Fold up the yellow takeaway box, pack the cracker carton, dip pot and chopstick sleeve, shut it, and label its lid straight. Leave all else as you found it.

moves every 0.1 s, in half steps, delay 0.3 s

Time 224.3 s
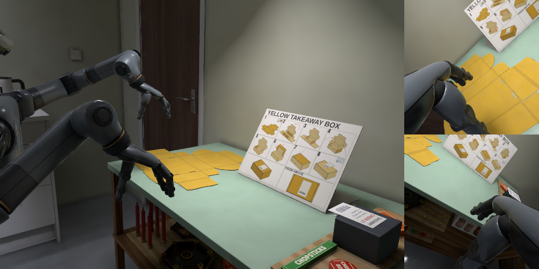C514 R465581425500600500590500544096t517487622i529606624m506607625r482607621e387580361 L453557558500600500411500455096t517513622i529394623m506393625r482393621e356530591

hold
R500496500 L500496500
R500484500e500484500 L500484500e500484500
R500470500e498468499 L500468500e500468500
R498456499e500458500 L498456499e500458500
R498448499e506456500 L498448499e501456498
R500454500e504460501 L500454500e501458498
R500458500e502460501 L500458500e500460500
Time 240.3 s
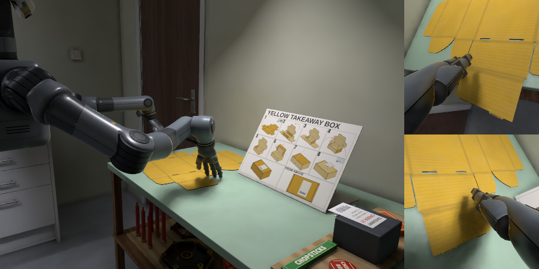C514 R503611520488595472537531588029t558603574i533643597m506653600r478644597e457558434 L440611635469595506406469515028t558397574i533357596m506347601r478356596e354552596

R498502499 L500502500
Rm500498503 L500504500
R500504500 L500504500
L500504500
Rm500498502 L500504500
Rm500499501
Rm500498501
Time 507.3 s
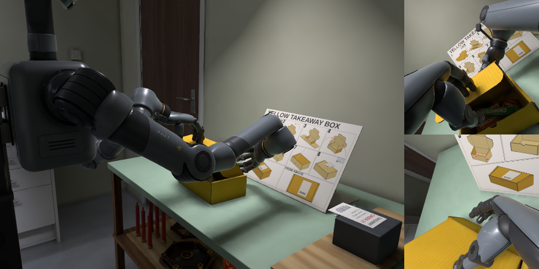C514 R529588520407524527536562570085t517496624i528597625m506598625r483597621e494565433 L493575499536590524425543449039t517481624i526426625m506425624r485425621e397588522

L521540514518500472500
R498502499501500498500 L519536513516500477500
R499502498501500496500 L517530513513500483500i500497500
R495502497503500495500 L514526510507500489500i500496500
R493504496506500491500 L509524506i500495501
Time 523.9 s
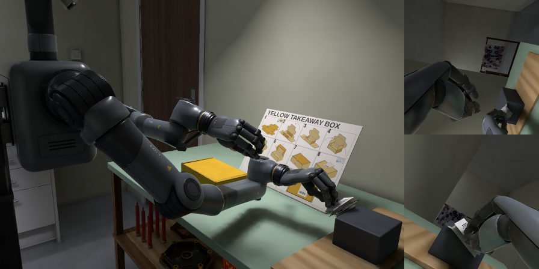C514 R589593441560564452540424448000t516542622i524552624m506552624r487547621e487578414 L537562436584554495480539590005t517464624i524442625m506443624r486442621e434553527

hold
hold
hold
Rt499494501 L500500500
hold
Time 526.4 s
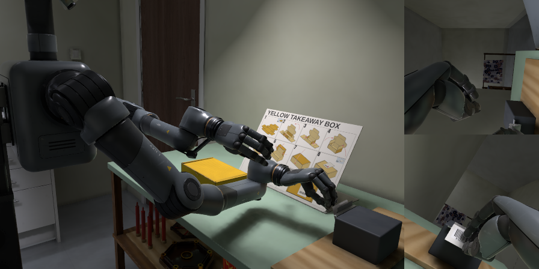C514 R589593441560564452540424448004t514529624i524549623m506551623r487547621e487578414 L538563434585552491486538591005t517464624i524442625m506443624r486442621e435552526

hold
hold
hold
R497500503
R494502509502500501500
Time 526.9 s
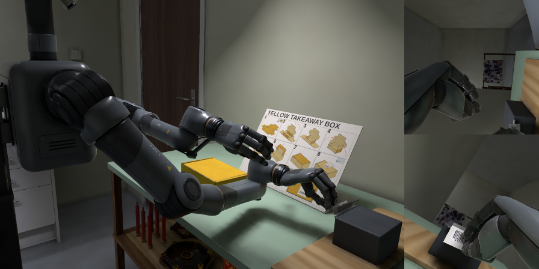C514 R589593441560564452540424448009t514525624i524549623m506551623r487547621e487578414 L538563434585552491486538591005t517464624i524442625m506443624r486442621e435552526

R493502511
R494502509501500502500
R494502509501500502500
R491502510
R491502510502500501500
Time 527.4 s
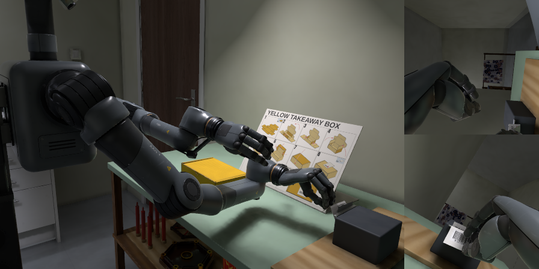C514 R588594443559565453540425447009t514525624i524549623m506551623r487547621e487578415 L538563434585552491486538591005t517464624i524442625m506443624r486442621e435552526

R494502509
R497502505502500501500
hold
hold
hold
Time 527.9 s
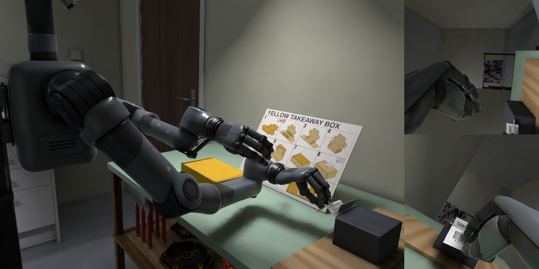C514 R586594445559566453541426446009t514525624i524549623m506551623r487547621e486579416 L538563434585552491486538591005t517464624i524442625m506443624r486442621e435552526

R501494498
R503488497
R503488495e509494490
R503488495e507494489
R503486495
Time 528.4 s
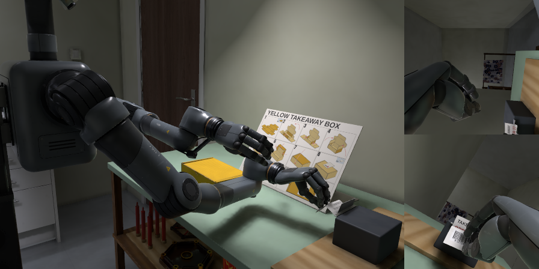C514 R586594445559567454541426446009t514524624i524549623m506551623r487547621e486579416 L538563434585552491486538591005t517464624i524442625m506443624r486442621e435552526

R503486495
R501488496
R501488496
R503488495
R503488495
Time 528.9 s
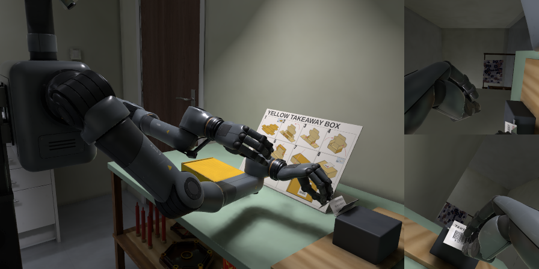C514 R587590444559567454541427446009t514525624i524549623m506551623r487547621e488578414 L538563434585552491486538591005t517464624i524442625m506443624r486442621e435552526

R502492499
Rt500499500
hold
hold
hold
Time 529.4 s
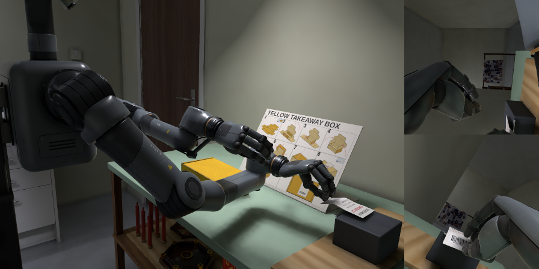C514 R588588443559567454541427446009t514525624i524549623m506551623r487547621e488577413 L538563434585552491486538591005t517464624i524442625m506443624r486442621e435552526

R503498495
R507498489t500501501
R509498484
R511500482t501505500
R514500479t501509499 L501502496
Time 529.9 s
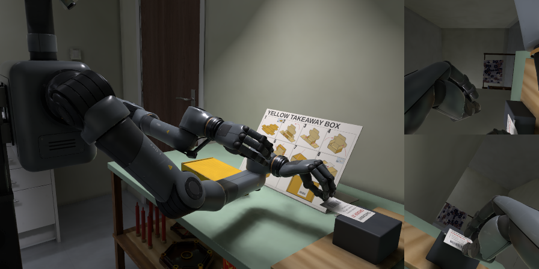C514 R588588443559567454541427446011t513522624i524549623m506551623r487547621e488577413 L538563434585552491486538591005t517464624i524442625m506443624r486442621e435552526

R514500479t501510499
Rt501506499
Rt500500499
R495500509t500498499 L499498504
R493502511t499497499
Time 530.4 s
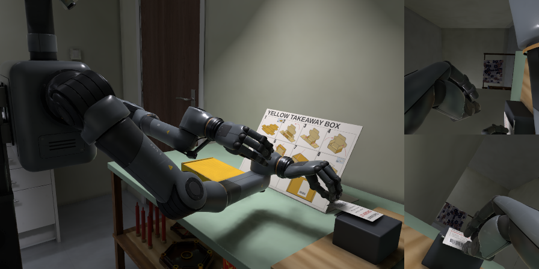C514 R591588438558567454541427446005t514528624i524549623m506551623r487547621e489577411 L539563434585552491486538591005t517464624i524442625m506443624r486442621e436552526

R493502511t499494500
R494502509t498491501
R495500505t499494501
Rt500498501
Rt501503501
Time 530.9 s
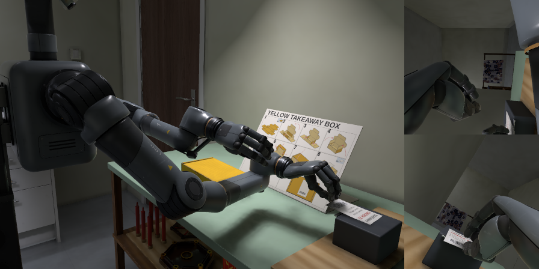C514 R590588440559567454541427446008t514525623i524549623m506551623r487547621e488577412 L539563434585552491486538591005t517464624i524442625m506443624r486442621e435552526

Rt501504501
Rt501506500
hold
Rt500503499
Rt500499499
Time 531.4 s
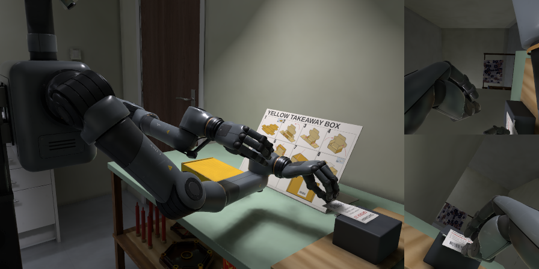C514 R589588441559567454541427446009t514524625i524549623m506551623r487547621e488577412 L539563434585552491486538591005t517464624i524442625m506443624r486442621e435552526

hold
Rt503507499i501512502m500510501r499516502 L496498507497496503500
Rt504503500i501514502m500511501r498522502 L487492540488478513500
Rt504497500i502516501m500514500r498523501 L480486575479458525500
Rt504487500i502519501m500514500r498517499 L477486591475450531500
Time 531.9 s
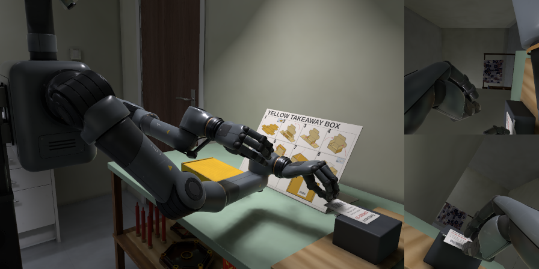C514 R589588441559567454541427446008t514526624i524549623m506551623r487548621e488577412 L539563434585552491486538591005t517464624i524442625m506443624r486442621e435552527

Rt504486499m500513500 L479488592475450531500e470520525
Rt503487499i501509500m500511500 L479490592475452533500
Rt501494500 L478492596475452533500
Rt498500501 L477494595477454533500
R500500500501500502500t498503501m500500501 L479496594477456533500
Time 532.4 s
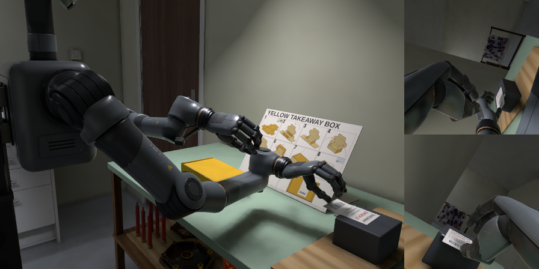C514 R590588440559567454541426446041t518517623i526576625m506573624r485577622e488577412 L533560455570571509445547569005t517464624i524442625m506443624r486442621e427559533

R503500495509500506500 L481498594477456533500
R506498493516500510500 L480502596477458533500
R506496493517500513500 L478508596477458531500
R505496491517500513500 L478518596479456532500
R504498493517500513500 L478526598479454532500
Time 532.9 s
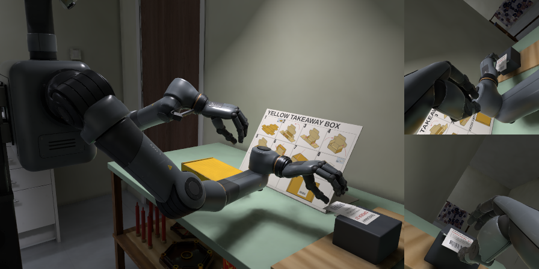C514 R590588440557570457543430443045t517516624i526577625m506577625r485577621e488577412 L526560481541590513411537528005t517464624i524442625m506443624r486442621e422561538

R504500493517500513500 L480534598477452533500
R506500493517500513500 L479542600475452533500e487506509
R506500493517500513500 L480548598475450533500e489504510
R506500493517500513500 L479554600475450533500
R504500493517500513500 L480550590477454531500
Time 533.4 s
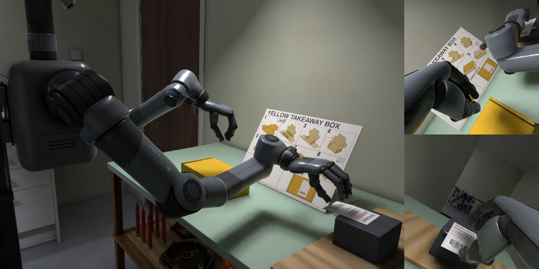C514 R591588439547583470551446433044t517516624i526577625m506577625r485577621e488577412 L519567506510599502402510483005t517464624i524442625m506443624r486442621e418563540

R504500493517500513500 L488530553487472519500
R504500493517500513500
R505502491517500515500
R505502491517502513500 L501498498
R506502493517502513500
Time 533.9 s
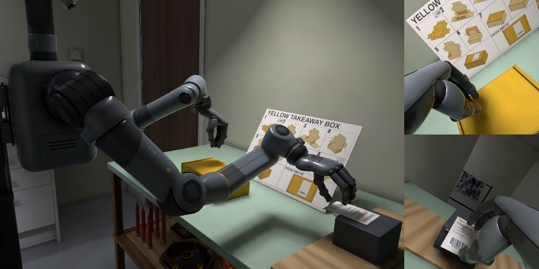C514 R592589438537592484556465425044t517516624i526577625m506577625r485577621e489577413 L513578526489598482415482450005t517464624i524442625m506443624r486442621e417564540

R505504495515500512500
hold
R499500498503500503500
R498498499
hold
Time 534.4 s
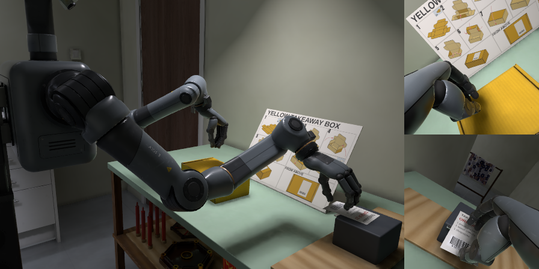C514 R593590436525597499559483421044t517516624i526577625m506577625r485577621e490575415 L513578526489598483415482450005t517464624i524442625m506443624r486442621e417564540

R499498502497500497500
R497492503490500491500
R494486507481500487500
R494482509477500484500
R494484507479500484500
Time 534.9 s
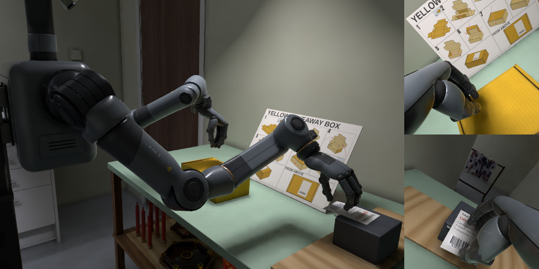C514 R593590436526597498559482421044t517516624i526577625m506577625r485577621e490575415 L513578526489598483415482450005t517464624i524442625m506443624r486442621e417564540

R497490503
R500498500497500497500
R500500500
hold
R497500505499500498500t500504500i500497500m500496500r500496500
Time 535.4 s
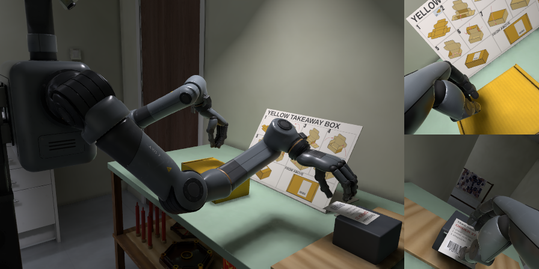C514 R592586437537591483556464426044t517516624i526577625m506577625r485577621e490576414 L513578526489598483415482450005t517464624i524442625m506443624r486442621e417564540

R488502520488496492500t500506500i500495500m500494500r501494500e498502493
R481504532477494486500m500494500
R479506532472494482500t500501500i500498500m500499500r500496499
R480510528472494482500t500506499i500497500m500498499
R485516519474494483500t500502500m500499500r500499500
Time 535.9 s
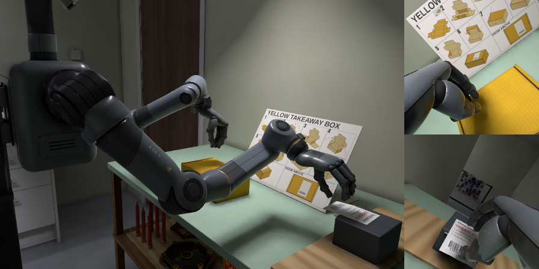C514 R591586440541589478556457429036t517520624i526573625m506572625r485573621e489577413 L513578526489598483415482450005t517464624i524442625m506443624r486442621e417564540

R487524511474494483500t500504499m500498499
R488536505472494482500t500499500m500500501
R491540504476494483500m500501500
R493526502486496490500m500501500
R498508499495498497500
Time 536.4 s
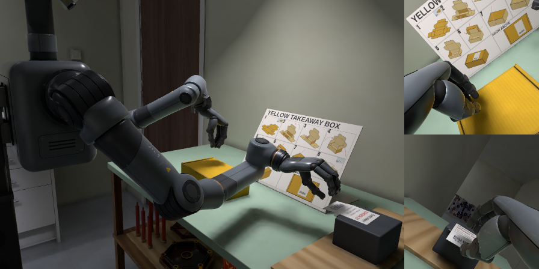C514 R587590445556572459550432447028t517525623i526570625m506569624r485570621e486579411 L513578526489598483415482450005t517464624i524442625m506443624r486442621e417564540

hold
hold
R509504490
R520510480502502501500
R522508479
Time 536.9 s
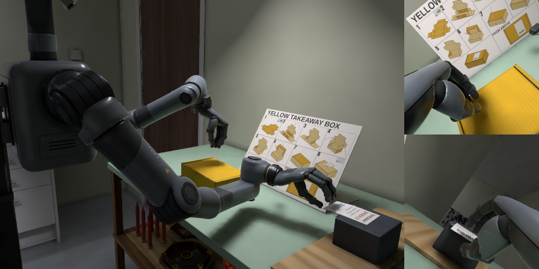C514 R586594445561564454546423455030t517523623i526570625m506570624r485570621e486579411 L513578526489598483415482450005t517464624i524442625m506443624r486442621e417564540

R519502484
R510500492
R502498499
hold
hold
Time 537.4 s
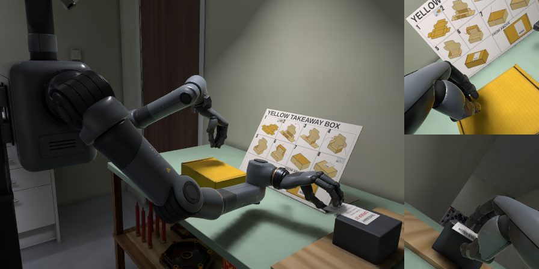C514 R590595440561565454546424454030t517523623i526570625m506570624r485570621e487578410 L513578526489598483415482450005t517464624i524442625m506443624r486442621e417564540

R500500500t500502500i500498500m500497500r500497500
Rt500504500i500495500m500495500r500495500
R500500500498498501500t500504500m500495500r500495500
Rt500504500i500495500m500495500r500494500
R500500500500500500500t500503500i500495500m500495500r500495500
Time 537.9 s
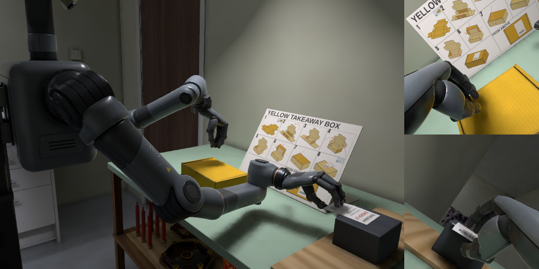C514 R591595441561565454546424454026t517525623i525568625m506568625r486568621e487578410 L513578526489598483415482450005t517464624i524442625m506443624r486442621e417564540

Rt500503500i500495500m500495500r501494500
Rt500504500i500495500m500495500r501494500
Rt500504500i500495500m500495500r501494500
Rt500504500i500495500m500495500r501494500
Rt500504500i500495500m500499500r500495500
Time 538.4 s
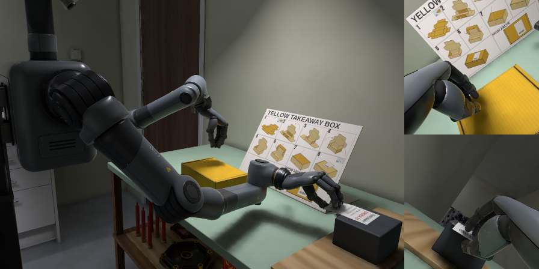C514 R591595441561565454546424455013t517530623i525560625m506560625r486559621e487578410 L513578526489598483415482450005t517464624i524442625m506443624r486442621e417564540

Rt500505500i499495500m500500499
Rt500501500m500498499r500497499
Rt500505499i500497499m500497499
Rt501507498i500497498m500496499r500498500
hold
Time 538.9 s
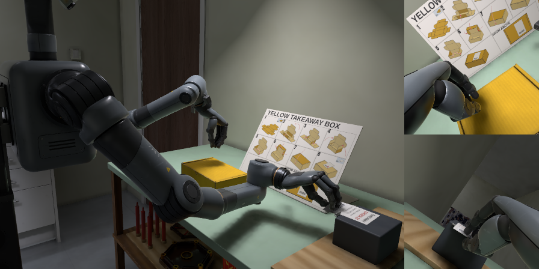C514 R590595441561564454546424455007t517533624i524555626m506558625r487552621e487578410 L513578526489598483415482450005t517464624i524442625m506443624r486442621e417564540

R501496498
R501488498i500496499
R500484500t500505499i500495499m500496499r500499500
R500484500t500505498i500494498
Rt500506498i499494497m500497499r500499500
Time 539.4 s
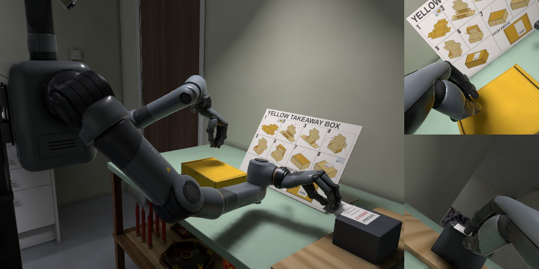C514 R590594441561564454546424455001t517537623i524554625m506555624r487550621e487578410 L513578526489598483415482450005t517464624i524442625m506443624r486442621e417564540

R498494501501500498500t500507498i499493497r500499500
hold
hold
Rt501506498m500497499
Ri500495499
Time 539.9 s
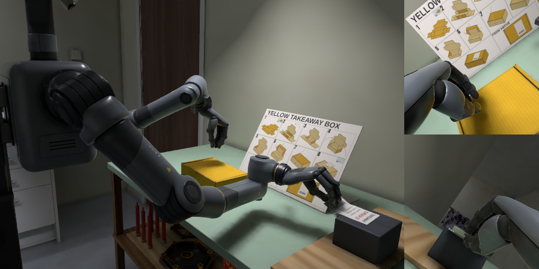C514 R590591441561564454546424454000t517539623i524552624m506553624r487549621e487578409 L513578526489598483415482450005t517464624i524442625m506443624r486442621e417564540

R500502500
Rt501507498r500499500
hold
hold
R502478501 L497506518
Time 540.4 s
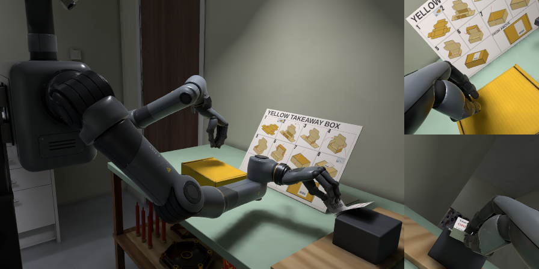C514 R590592441561564454546424454000t517538623i524551624m506553624r487548621e487578409 L513578526489598483415482450005t517464624i524442625m506443624r486442621e417564540

R500452500 L494512531502498501500
R487424511500494500500 L495510526
R469410523500484500500e502496469
R456426532502478501500e495502465
R448454538502474501500e486510467
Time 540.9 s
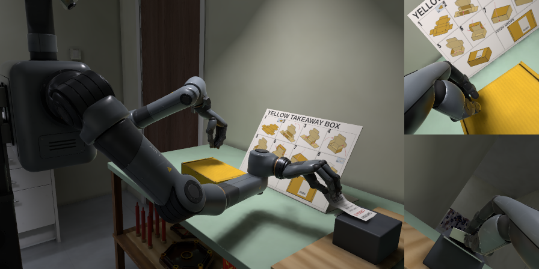C514 R590582442562564455547424455000t517539623i524551624m506553624r487548621e488577408 L513580530489598484416482449005t517464624i524442625m506443624r486442621e415565542

R439476548500470500500e477516469
R431482556500466500500e474516466
R424486560502462501500i500495498m500496499e472516466
R416488564504458501500e472514466
R413492568504454501500e474512466
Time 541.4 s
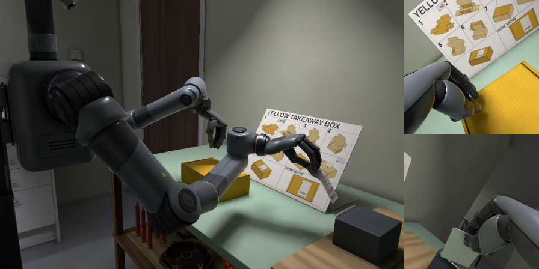C514 R573569456572565476558424470000t517539623i524551624m506553624r487548621e484580399 L513580530489598484416482449005t517464624i524442625m506443624r486442621e415564542

R413494570502454499500e477508469
R413496570502454499500e480506474
R415496570502456501500e485504477
R415498570502456501500e488502482
R415500570504456501500e492500485
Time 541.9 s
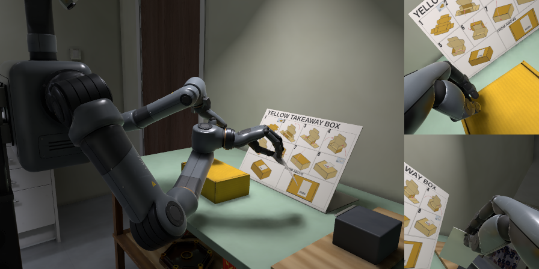C514 R550567476576565509565425495000t517538623i524551624m506552624r487548621e478583390 L513579530489598484416482449005t517464624i524442625m506443624r486442621e415565542

R412502574504452501500e495498486
R406502580504448501500e501496490
R406504580504448501500e505494495
R411504576504450501500e508494500
R427504563502458501500e510494503
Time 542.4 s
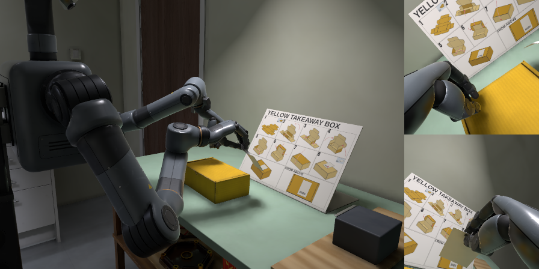C514 R529567495566564538563424518000t517538623i524551624m506552624r487548621e476583386 L513579530489598484416482449005t517464624i524442625m506443624r486442621e415565542

R445508549502468501500t502508498m500496497e509494505
R471520530502480501500
R492530514
R503524505
hold
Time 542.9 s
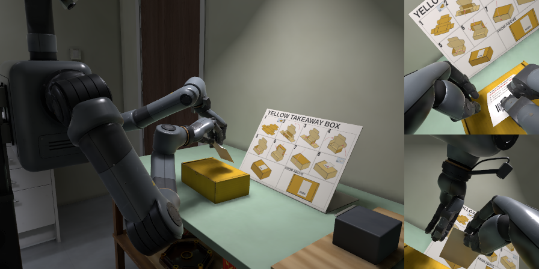C514 R511570511549564559554424537000t517538623i524551624m506552624r487548621e477582387 L513579530489598484416482449005t517464624i524442625m506443624r486442621e415564542

hold
hold
hold
R507510496503502503500 L503498488498502499500
R513520491507502504500 L507498481
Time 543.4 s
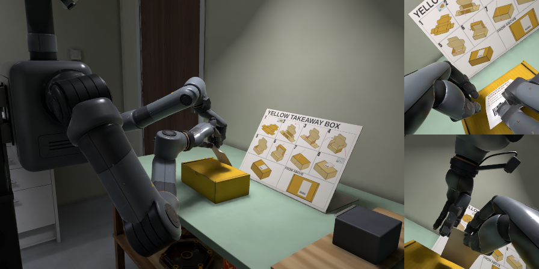C514 R511572512549563560554424537000t517539623i524551624m506552623r487548621e476582387 L513579530489598484416482449005t517464624i524442625m506443624r486442621e415565542

R505524489505502503500 L506500485
R492526490
R482530489
R478530488
R480532488
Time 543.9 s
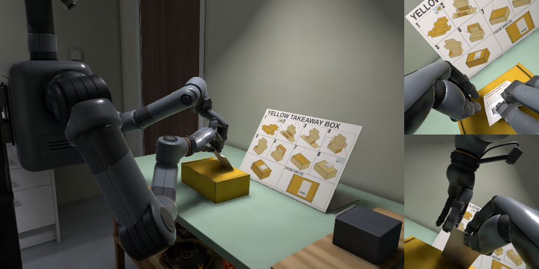C514 R512578509549563561556424533000t517539623i524551624m506552623r487548621e473583384 L514579528489598483415482450005t517464624i524442625m506443624r486442621e416564541

R484534490e489500487
R489534493
R493532496
R494520498
R498506499
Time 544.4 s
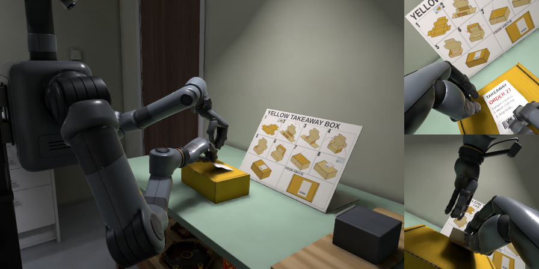C514 R508586507549562561556424533000t517539623i524551624m506552623r487548621e469584380 L514579528489598483415482450005t517464624i524442625m506443624r486442621e416565541

hold
hold
hold
hold
R500498500
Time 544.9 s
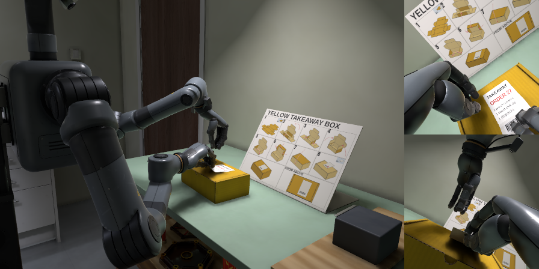C514 R507589506549563561556424533000t517539623i524551624m506552623r487548621e468584380 L514579528489598483415482450005t517464624i524442625m506443624r486442621e416565541

hold
R500498500
hold
hold
Rt500507498 L527520483501502498500
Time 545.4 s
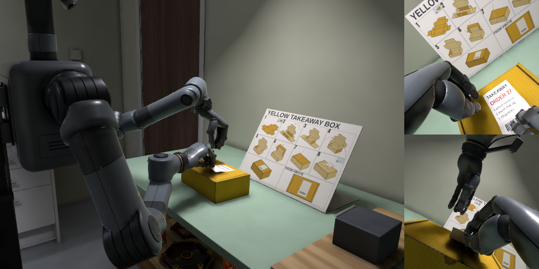C514 R507588507549563561556424533000t517539623i524551624m506552623r487548621e468584380 L514579528489598483415482450005t517464624i524442625m506443624r486442621e416565541

L553538465
L552540452
L538530450
L520526466e514496487
L506526485e501496502
